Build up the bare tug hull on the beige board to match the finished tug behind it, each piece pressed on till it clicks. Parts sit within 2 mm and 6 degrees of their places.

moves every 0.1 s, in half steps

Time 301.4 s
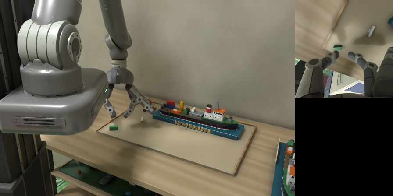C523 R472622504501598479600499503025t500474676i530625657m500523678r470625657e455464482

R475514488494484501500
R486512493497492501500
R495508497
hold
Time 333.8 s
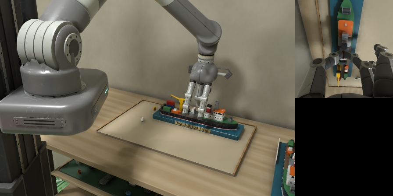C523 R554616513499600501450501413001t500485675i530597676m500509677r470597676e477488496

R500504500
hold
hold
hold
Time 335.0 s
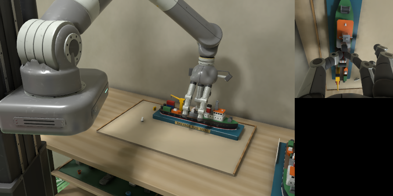C523 R554619513497600494450493414001t500485675i530597676m500509677r470597676e477494499

R498506499
R498510499
R498514499
R498518499
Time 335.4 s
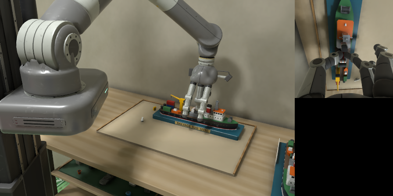C523 R554619513497600494450493414001t500485675i530597676m500510677r470597676e478494499

hold
hold
R497506498t500513495m500479490r500499500
R497498498t500504498m500492497
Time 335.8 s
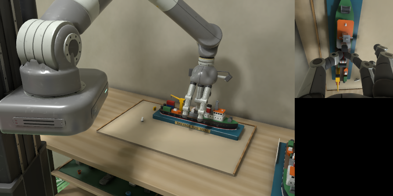C523 R554619513497600494450493413001t500485675i530597676m500510677r470597676e477494499

R498498499t500499500m500501500r500501500
R498498499t500498500m500502500r500501500
Rt500498500m500503500
R498494499
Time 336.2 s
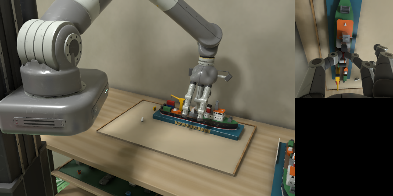C523 R554619513497600494450493414005t500483675i530597676m500512678r470598676e477493499

R497476501500492500500t500500499
R495460504502480501500
R489460509502448504500t500501500i500511494m500503500r500511494
R481466514502416508500t500500501i500516490r500519488
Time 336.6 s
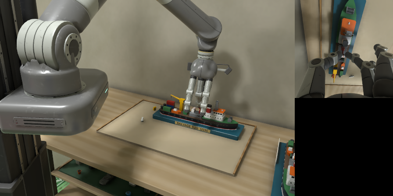C523 R553612514497600494469493405008t500483675i530599675m500513678r470599675e476488496

R479474517501402510500t500499501i500516490r500520487
R478480519501398510500i500515490r500516488
R477484520501396510500i500513490m500501500r500510492
R475486519498396511500i500510492r500506494
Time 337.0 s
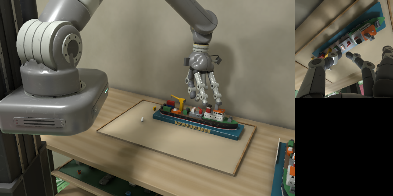C523 R548607518495599491546494412010t500482675i530618662m500516678r470621661e479481489

R475490519494398508500r500504497
R474492521494398508500i500503497
R472492520493398507500e488488497
R472494520492398504500
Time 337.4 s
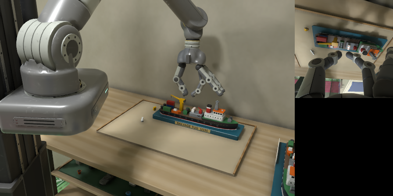C523 R542605523500599484596496472011t500482676i530624658m500516678r470625657e478478487

R468494522492398502500
R469496520490398501500
R468496522491398499500
R467498521491398499500
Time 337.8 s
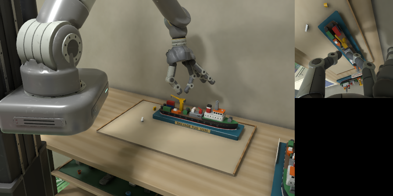C523 R535604527513598483586497550011t500482676i530624657m500516678r470624657e473473485

R465500520492398497500
R467500521494398494500
R463500523496398492500
R460504524496398492500
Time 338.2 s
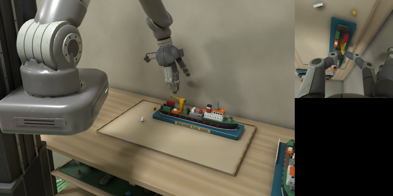C523 R528604533527596494523499597011t500482676i530624657m500516678r470624657e469467480

R457508529498398492500
R452514533500404493500
R438526543502428494500
R427544552502456497500
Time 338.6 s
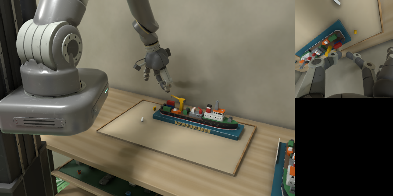C523 R517608541530594514455501589011t500482676i530624657m500516678r470624657e468464478

R442562543501480498500
R469570525
R489560509502500501500
R497546501
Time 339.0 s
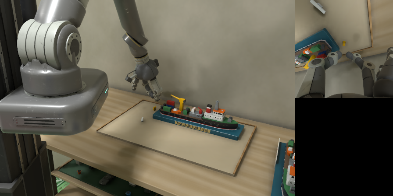C523 R508622548529594517447501585011t500482676i530624657m500516678r470624657e463473489

R501532498
R501520498
R501510498
R500504500
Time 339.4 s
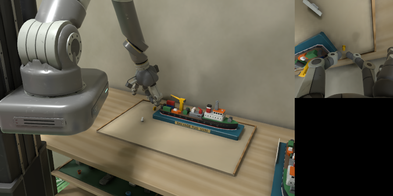C523 R508627547529594518447500585011t500482676i530624657m500516678r470624657e463476492

hold
hold
hold
R499504497500502500500t500498500m500502500
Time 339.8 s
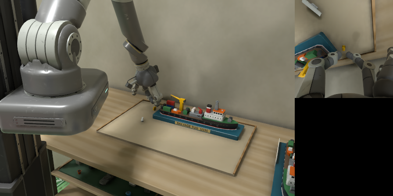C523 R508627547529594518447500585011t500482676i530624657m500516678r470624657e463476492

R498510496500504500500
R497518498501504498500
R498522499
R500518500
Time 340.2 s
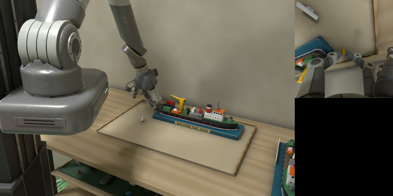C523 R507631547530594517449500586015t500480676i530624657m500518678r470624657e460479495

R503512499
hold
R498502499
R498500499
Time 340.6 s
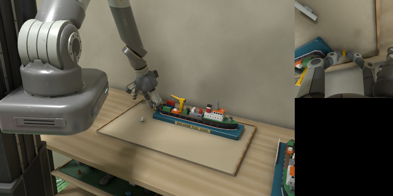C523 R507632547530594517449500586015t500480676i530624657m500518678r470624657e460481496

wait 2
Rt500504500m500496500
hold
Rt500504500m500496500
Rt500504500m500496500
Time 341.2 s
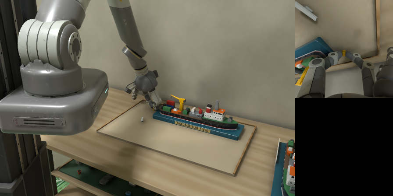C523 R508632547530594517449500586008t500483676i530624657m500515678r470624657e460481496

Rt500504500m500496500
Rt500499500m500499500
Rt500506497i500497503m500490495r500498502
Rt500513494i500494505m500480490r500494505
Rt500518491i500493506m500473486r500493506
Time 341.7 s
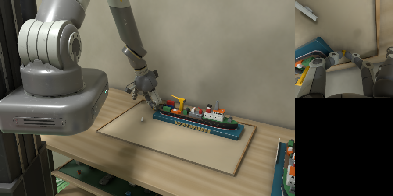C523 R507632547530594517449500586004t500485675i530622659m500512677r470623659e460481496

Ri500492506r500492506
R500488500t500517492i500492506r500492506
R501470498i500492506r500492506
R502444497i500492505r500492505
